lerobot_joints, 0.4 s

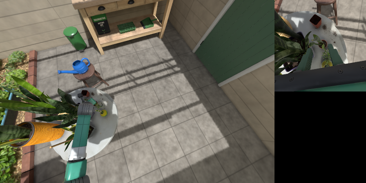R joints 80 -42 -85 89 -16 -60 131, 419 402 809, 40 43 -81, 74 -68 0, 42. Torso joints 315. Camera 256 3 1523, 36 2 -93, 5 -100 0
{"j1.pos": 79.7, "j2.pos": -42.1, "j3.pos": -84.8, "j4.pos": 89.2, "j5.pos": -15.7, "j6.pos": -59.8, "j7.pos": 131.4, "grip.pos": 38, "t1.pos": 314.8}

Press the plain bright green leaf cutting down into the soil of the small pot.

{"j1.pos": 80.2, "j2.pos": -42.2, "j3.pos": -85.2, "j4.pos": 88.6, "j5.pos": -15.9, "j6.pos": -59.4, "j7.pos": 131.4, "grip.pos": 38, "t1.pos": 314.8}
